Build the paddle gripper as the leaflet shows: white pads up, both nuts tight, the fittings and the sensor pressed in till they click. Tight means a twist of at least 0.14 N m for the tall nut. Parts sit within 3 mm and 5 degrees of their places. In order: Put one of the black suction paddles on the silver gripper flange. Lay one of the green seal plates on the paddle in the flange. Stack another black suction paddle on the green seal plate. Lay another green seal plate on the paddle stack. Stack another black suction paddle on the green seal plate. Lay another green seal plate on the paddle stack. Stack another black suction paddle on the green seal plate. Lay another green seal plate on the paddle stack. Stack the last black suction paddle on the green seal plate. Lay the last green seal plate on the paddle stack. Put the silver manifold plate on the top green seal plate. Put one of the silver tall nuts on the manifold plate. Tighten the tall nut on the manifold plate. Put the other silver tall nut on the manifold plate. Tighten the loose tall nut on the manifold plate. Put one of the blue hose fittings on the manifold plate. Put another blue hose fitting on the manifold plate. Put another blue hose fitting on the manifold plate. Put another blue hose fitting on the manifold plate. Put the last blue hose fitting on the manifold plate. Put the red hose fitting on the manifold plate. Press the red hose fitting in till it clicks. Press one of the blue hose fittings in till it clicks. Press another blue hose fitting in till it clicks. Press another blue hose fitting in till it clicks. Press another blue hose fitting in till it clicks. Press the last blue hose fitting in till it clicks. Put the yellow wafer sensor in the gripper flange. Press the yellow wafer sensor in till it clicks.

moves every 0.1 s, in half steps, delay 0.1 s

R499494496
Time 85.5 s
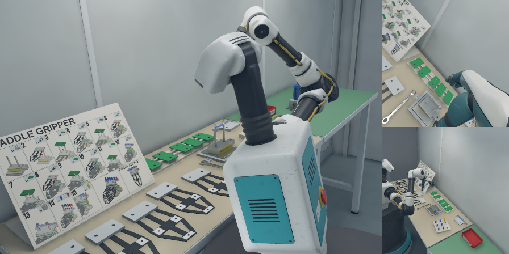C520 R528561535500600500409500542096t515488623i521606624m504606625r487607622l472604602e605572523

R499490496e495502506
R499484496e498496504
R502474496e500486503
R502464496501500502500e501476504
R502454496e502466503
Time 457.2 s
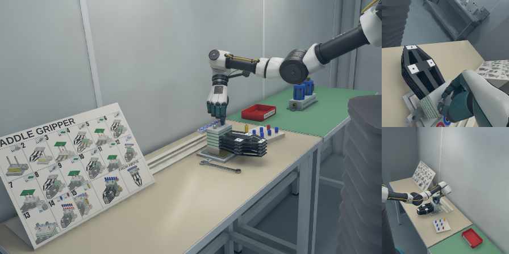C520 R526606560501600500474500403003t515533624i516559626m506544574r490541566l479539560e589552535

R504498499500548500500t501506498i500496498m500500499l500501499
R503498498501562502500t501511497i501490496m500500497r500500497l500500498
R504498499501582502500t502514496i503487495l501500497
R503498498500598500500i502487495m500500497l501501497
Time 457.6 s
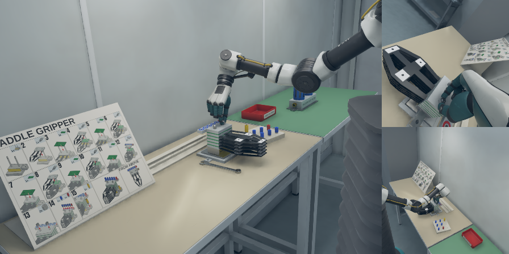C520 R526606560501600500443501418002t514534624i516557625m506544573r491541564l479539558e600561538

R503498498500608500500m500500497r499500497l501501497
R503498498501610502500m500500497
R502498496501610502500m500500497r500500497l500500498
R502498496501612502500m500500497r500501497l500500498
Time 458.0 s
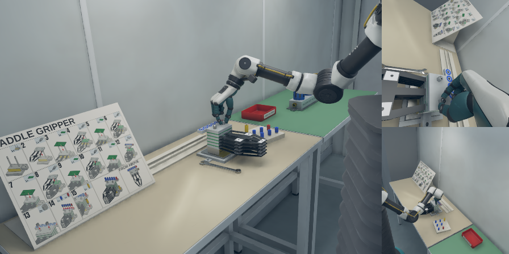C520 R526606560501600500403501474001t514535624i516557625m506544569r490540561l479540555e619572538

R502498496500616500500
R502498496500620500500i502488496m500500497r500501497l500501498
R502498496502620499500
R502498496502624499500
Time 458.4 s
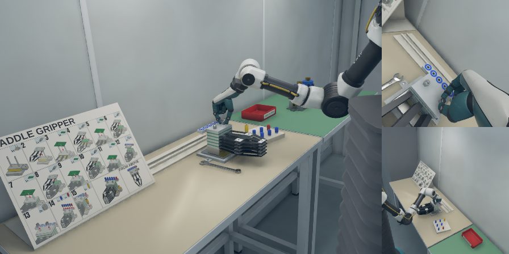C520 R526606560500600499413501549001t514535624i516557625m507544566r490541557l479540552e620581525

R502498496502626499500m500500497r500501499l500501499
R501498494502628499500
R501500494503628498500
R499500496503628498500
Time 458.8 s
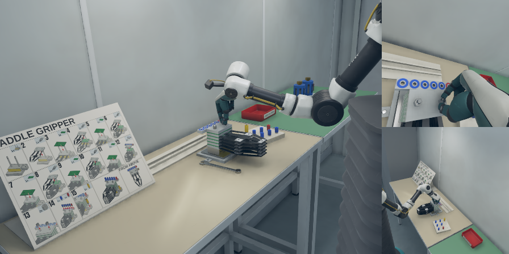C520 R527606560499600499477501597001t514535624i516557625m507544563r490542556l478542551e606583509

R501498494502616499500
R501498494500576497500
hold
Rt505512496m500501500r499501499
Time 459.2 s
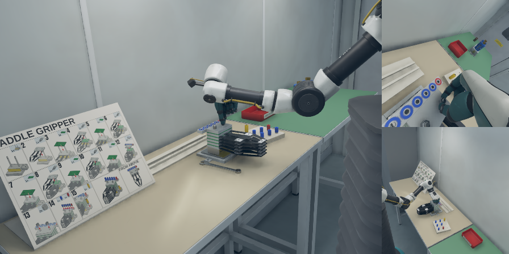C520 R527606560500600500540500591001t513535624i516557625m507544563r490542556l478542551e590573505

hold
Ri502489496
R499498496500492500500t502506498i501494498
R499498496498478501500t499500500i499500500m500499500r501499500
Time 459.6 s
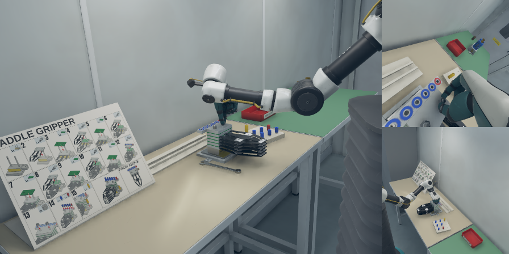C520 R527606560501600500541499591002t514535624i516558625m507545563r490543556l478542551e589572505

R500498497498466501500t499497500i500502500
R500498497498458501500t499495500i500504500
R500500497500434500500
R502500499500402500500t500498500
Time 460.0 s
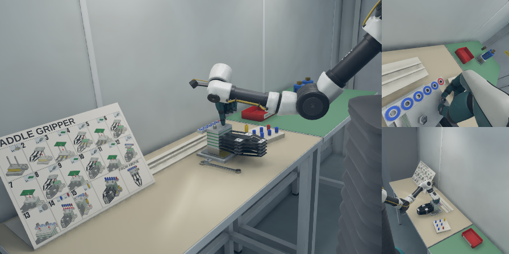C520 R526606560501600500518500598007t513531624i516561625m507544563r491542556l478542551e593575504

R503500500498378501500
R503498498498370501500
R503498498500370503500
R500498497500374503500
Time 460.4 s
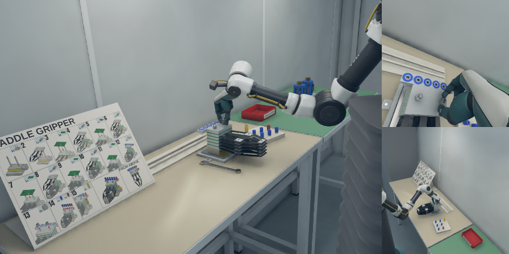C520 R527606560501600500443501582008t513530624i516562625m507544563r491542556l478542551e609583511

R500498497498376501500
R499498496498378501500
R501498494498382501500i500501500
R502498496498384501500
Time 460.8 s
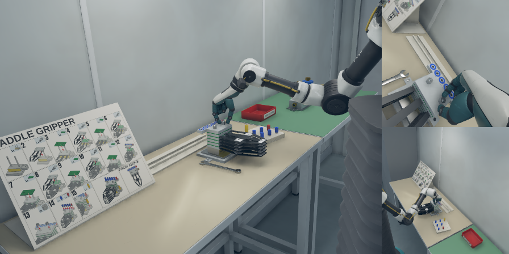C520 R527606560501600501401501515008t513530624i516562625m507544563r491542556l478542551e621580528

R500498497497388500500
R500498497497390500500
R500498497497390500500
R500498497498396501500i499501500
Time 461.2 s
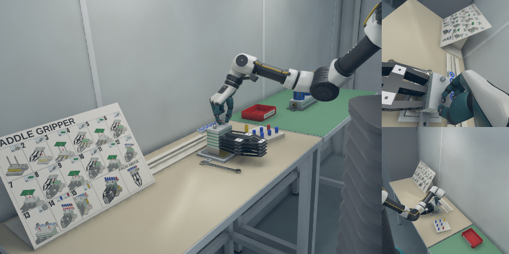C520 R527606560501600501418501443008t513530624i516563625m507544563r491542556l478542551e616570539

R500498497498410501500
R503496498500424500500
R503496498500432500500
R504496495500448500500
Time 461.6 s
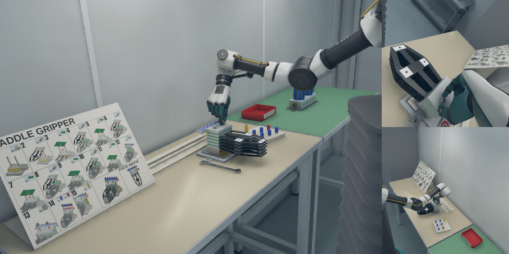C520 R526606560500600500463500407008t513530624i515563625m507544563r491542556l478542551e597559537

R504496495500470500500
Ri500501500m500500502r500499502l500499501
hold
Rl500500501
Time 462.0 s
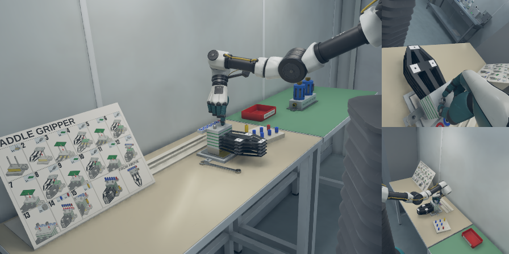C520 R526606560500600500481500402009t514530624i515564625m507544564r491541557l478541552e588551535

Rt501503501i500497501m499499510r499499509l501498508
R503496498500496500500
R503498498500492500500t501504500i500496500
R502498499502500499500t501505500i501493500
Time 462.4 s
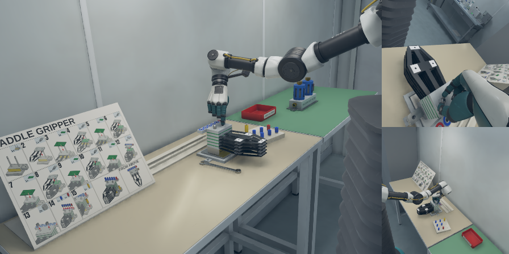C520 R526606560500600499482499402005t514533625i515563626m506543573r490540565l479539559e588551535

R502498496502512499500t501505500i501493500
R503498498501524502500t500499500i501493500
R503500498501534502500t501504498i501495498
R504500499500548500500t501511496i501490496m500500498r500500497l500501498
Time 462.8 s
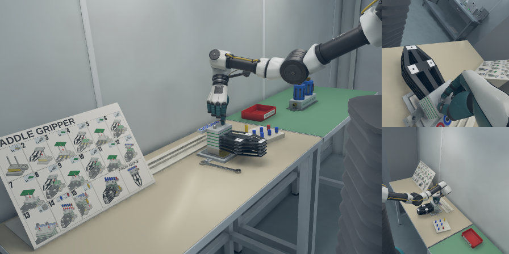C520 R526605560500600500474500404003t515533625i516558627m506543574r490540566l479539560e590553535

R504500499500564500500t502516495i502486494m501500497l501500497
R504500499500584500500r500500497l501500497
R504500499503602500500m500500497r500500497l501500497
R503500498500608500500m500500497r500500497
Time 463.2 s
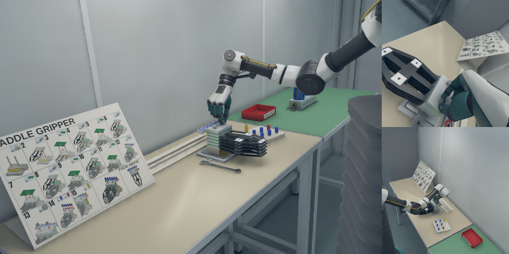C520 R526606560501600500433500425000t514535624i516558626m507543571r490540563l479539557e604564538

R503500498501610502500m500500497r500500497l500500498
R503500498500610500500m500500497r500501497l500500498
R502500496501610502500
R502500496500612500500m500500497r500501497l500501498
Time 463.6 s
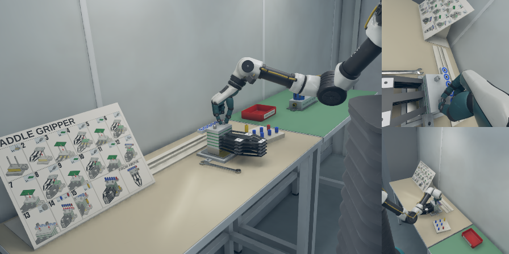C520 R527606560501600500401501489000t514535624i516558626m507544567r490541559l479539554e621574537

R502500496502616499500
R502500496502618499500t504514495m500500497r500501498l500501498
R502500496502622499500
R502500496502624499500
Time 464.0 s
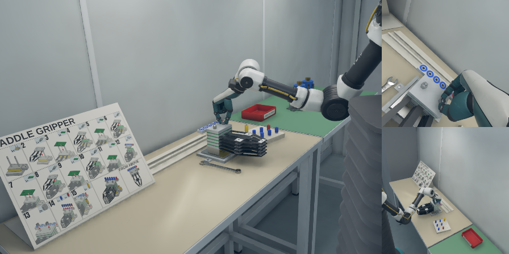C520 R527606560500600499421500561000t514535624i516558626m507544564r490542557l478541552e618583522

R502498496502590499500m500501499r500501499l500501499
R502498496503544498500
R500498497502512499500
hold
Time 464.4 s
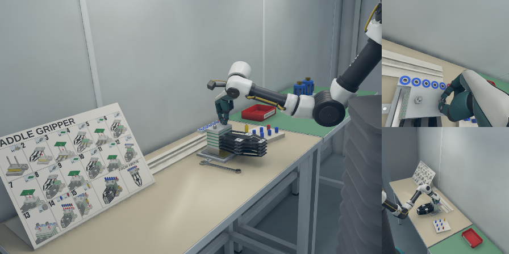C520 R527606560500600500460500592001t514535624i516557626m507545563r490542556l478542551e608583509

R502498496
Rt506523491i504478490m500500501r500500501l501500501
Rt508537481i508465480
R500498497500504500500t509545472i510457470
R500498497500512500500m500500499r499501500
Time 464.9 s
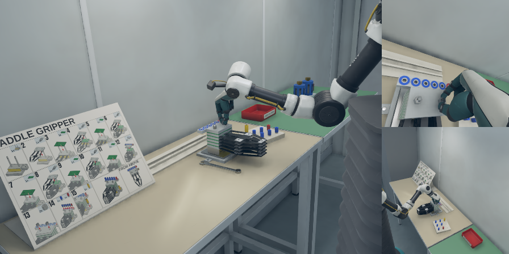C520 R527606560500600500461500592000t514536624i517557626m507545564r490542557l478542551e607583509

R500498497499520498500t510545472i510457470r499501499
R500498497499522498500l500500499
R502498499500524500500r500500499
R502498499500524500500
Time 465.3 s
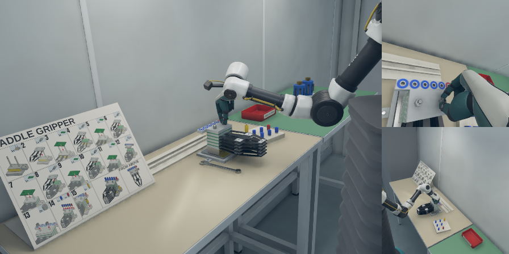C520 R527606560500600500471500596000t512537623i516557625m507545563r490543556l478542551e605582507

R502498499500524500500
R502498499499524498500
R502498499499524498500
R502498499500524500500
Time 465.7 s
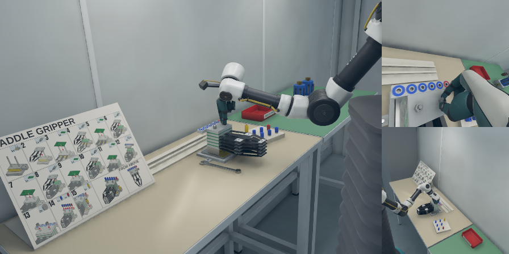C520 R527606560500600500486500599000t512537623i516557625m507545563r490543556l478542551e602581506

R502498499500524500500
R502498499500524500500
R502498499499524498500t513544472
R502498499499524498500
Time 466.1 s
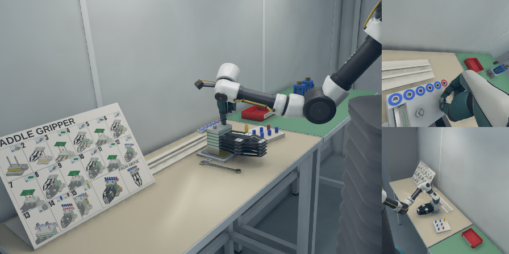C520 R527606560500600500502500600000t512537623i516557625m507545563r490543556l478542551e598579505

R502498499500524500500
R502498499500524500500
R502498499500524500500
R502498499500524500500
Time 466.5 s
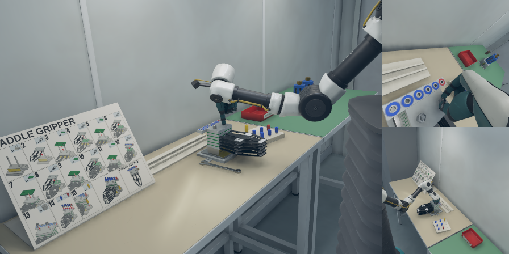C520 R527606560500600500518500598000t513537624i516557625m507545563r490543556l478542551e594577505

R500498497500520500500
R502498499500512500500
hold
hold
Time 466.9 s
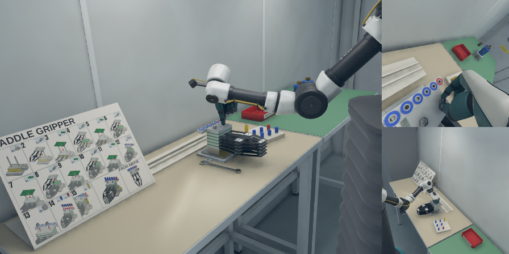C520 R527606560500600501531500595000t513537624i516557625m507545563r490543556l478542551e591574504

R502498499499492498500t511539478i508462477
R502498499499484498500t505518493i503482493
R502498499500474500500t500499500i500501500
R500498497500466500500t499498500i499503500
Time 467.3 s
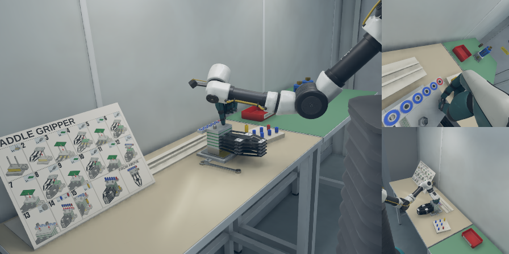C520 R527606560501600500527500596000t514536624i517557625m507545563r490543556l478542551e592575504

R500498497498454501500t499496500i499505500
R500498497498440501500t500494500i499507500m500500503r500499504l500499503
R502500499500418500500t501494500i499507500m500500505
R502498499500396500500t501497500i498507500m500497506r500498507l501498506
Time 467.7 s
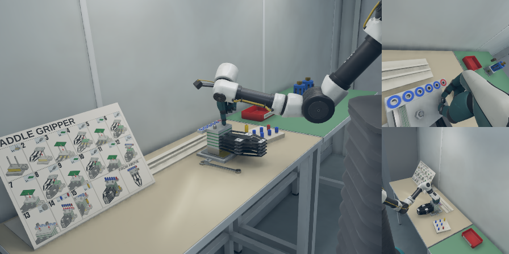C520 R527606560500600500499500600007t513531624i516561625m507545563r490543557l478541551e599579505

R503498498500384500500i499506500m500499506l500499504
R500498497498380501500i499505500m499501504r500501503l500500503
R500498497498380501500m499501504r500500502l500500502
R499498496498380501500i500500501m500500503r500499503l501499503
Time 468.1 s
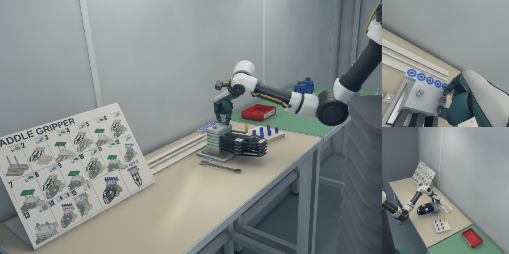C520 R527606560501600500433501574012t514528624i515568625m507543571r490541563l478540557e614584515

R501498494498380501500i500498501
R501498494498380501500i501497500
R502498496498384501500t501509498i501491498r500500499l500500499
R500498497498392501500t503523493i504478493m500500498r500500497l500501498
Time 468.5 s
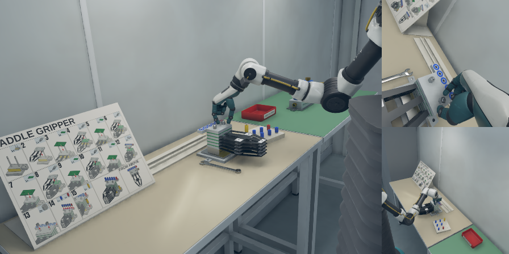C520 R527606560501600501400501504012t514528624i515568625m507543574r490540566l479539560e622577533

R499496496497422502500t504533486i505469486m500500497l501500497
Rt503524489i504477489m500500497r500500497l501501497
R499494496498490501500t502517493i502485494m500500497r500500497
Rt502509497i499494498m500500497r500500497l501501498
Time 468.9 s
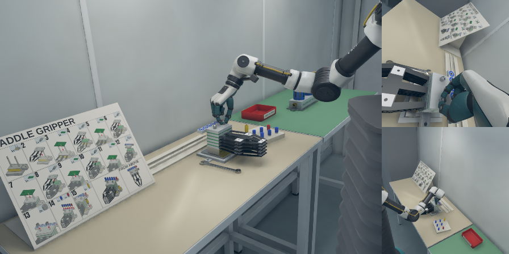C520 R527606560500600500412500453000t515537622i519558623m507543571r490540563l479539557e617570539

Rt502501500i497502500m500500497r500500497l500500498
Rt503508498i499495499m500500497l500500498
R500494497t505523490i503480491m500500497r500501498l500500498
R500494497500504500500t507538479i507466481l500501498
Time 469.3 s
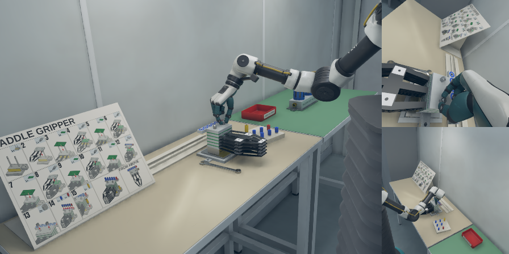C520 R527606560500600500412500452002t515535623i516560624m507543567r490540560l479540554e617570539

R500494497500510500500t507540475i506464477m500501498r500501498
R501492494500514500500t508540476i505464477m500501498r500501498
Rt508541475l500501499
R500494497500508500500m500501498r500501499l500501499
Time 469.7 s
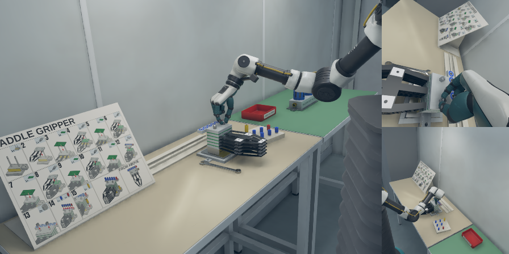C520 R527606560500600500410500457000t514537622i517558623m507544564r490541558l478541552e618571539

R499494498501512502500t509541475
R499494498501518502500
R499494498501522502500r499501499
R500494497500524500500
